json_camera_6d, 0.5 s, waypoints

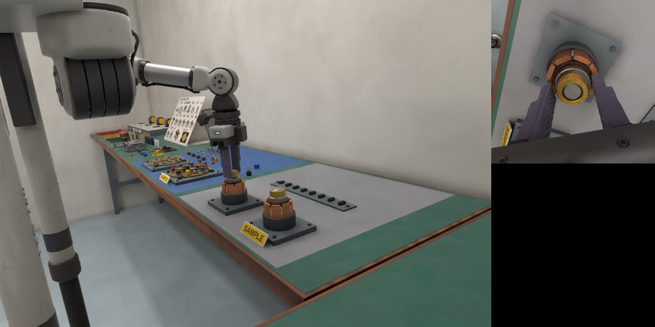R -35 18 858, 8 97 23, 41 -24 88, 41. Base. Camera 305, -8 -97 -23
{"arm": {"position": [-0.035, 0.018, 0.858], "rotation": [-0.908, -0.019, 0.418, 0.409, -0.242, 0.880], "gripper": 0.041}, "base": [0.000, 0.000, 0.000]}

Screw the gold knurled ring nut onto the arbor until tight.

{"arm": {"position": [-0.036, 0.018, 0.857], "rotation": [-0.907, -0.020, 0.421, 0.413, -0.242, 0.878], "gripper": 0.001}, "base": [0.000, 0.000, 0.000]}
